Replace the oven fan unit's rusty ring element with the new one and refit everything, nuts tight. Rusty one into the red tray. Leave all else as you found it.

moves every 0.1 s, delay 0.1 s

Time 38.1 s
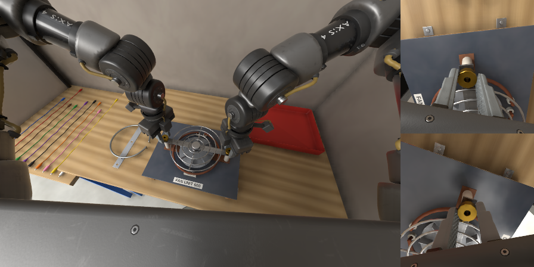C555 R527609305500600500541500409027e579511318 L466609320500600500545500589027e413508322 E503555

R500499500500435500500 L500500500500435500500
R500499500500434500500 L500500500500435500500
R500499500500434500500e501500500 L500500500500434500500e500500500
R500499500500435500500 L500500500500434500500
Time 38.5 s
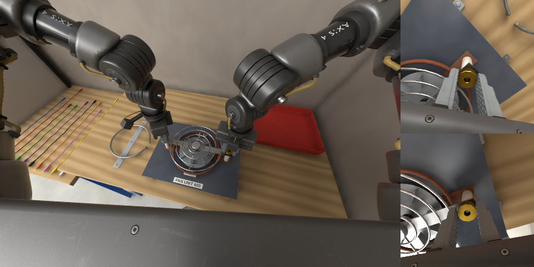C555 R527609305500600500597500475027e580511319 L466609320500600500458500591027e413508322 E503555

R500499500500434500500 L500500500500434500500
R500499500500434500500e500500500 L500500500500434500500e500499500
R500499500500434500500 L500500500500434500500
R500499500500434500500 L499500500500434500500
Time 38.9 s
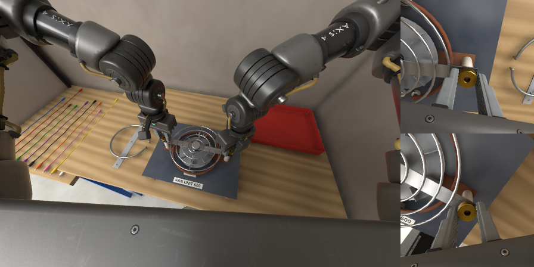C555 R527609305500600500581500559027e580512319 L466609320500600500403500525027e413509322 E503555

R500499500500434500500e500500500 L499500500500434500500e499500499
R500499500500434500500 L499500500500434500500
R500499500500435500500 L499500500501435500500
R500499500500434500500 L499500500500434500500e500499500
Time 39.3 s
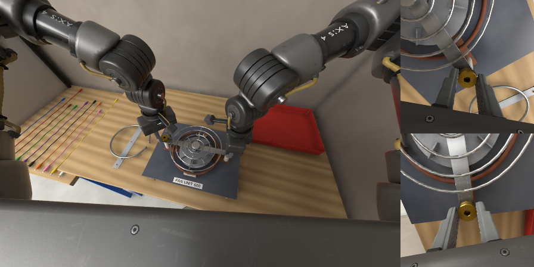C555 R527609305500600500505500600027e580512319 L466609320500600500420500441027e413508322 E503555

R500499500500434500500 L499500500500434500500
R500499500500433500500e499498499 L499500500500433500500
R500499500500434500500 L499500500500434500500
R500499500500438500511 L499500500500438500511e500499499
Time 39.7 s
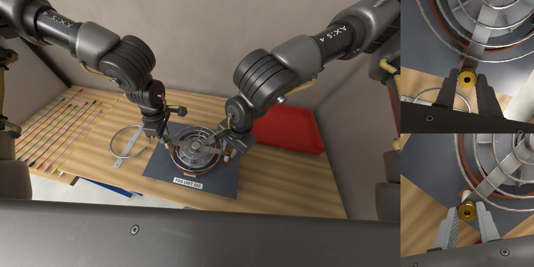C555 R527609305500600500426500567027e580513319 L466609320500600500495500400027e413509322 E503555

R500499500500459500500 L499500500500459500500
R500499500500482500500 L500500500500482500500
hold
R500500500500504500500 L500500499500504500500
